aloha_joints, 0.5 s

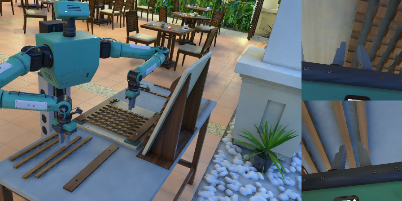R joints 75 65 -86 120 79 -84 -50, 480 -313 54, 0 0 -100, 96 27 0, 26. L joints 88 53 -101 130 -99 81 -84, 424 204 71, 0 0 -100, 30 -95 0, 26. Torso joints 612. Base. Camera 1467 -943 863, -56 71 -43, 74 66 13
[1.542, 0.927, -1.766, 2.277, -1.732, 1.415, -1.469, 0.24, 1.303, 1.134, -1.506, 2.095, 1.380, -1.472, -0.881, 0.24, 0.612, 0.000, 0.000, 0.000]

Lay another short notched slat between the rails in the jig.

[1.552, 1.063, -1.781, 2.337, -1.739, 1.414, -1.233, 0.24, 1.304, 1.134, -1.505, 2.095, 1.381, -1.473, -0.881, 0.24, 0.611, 0.000, 0.000, 0.000]
